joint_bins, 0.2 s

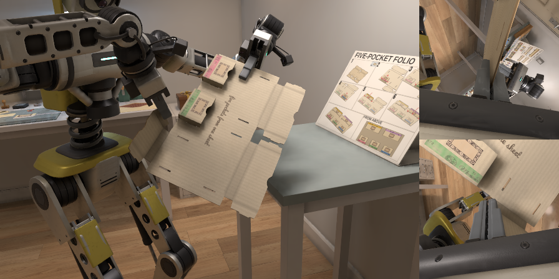R joints 102 49 -88 125 117 -64 19, 317 -46 1018, -11 53 -84, 81 -45 -38, 1. L joints 33 62 -9 115 -58 83 74, 372 193 1057, 5 -85 -53, 48 -44 76, 1. Torso joints 370. Camera 817 -555 1191, -57 75 -33, 81 59 -6

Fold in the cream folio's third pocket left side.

139 130 113 126 134 134 198 1 128 128 128 128 128 128 128 0 128
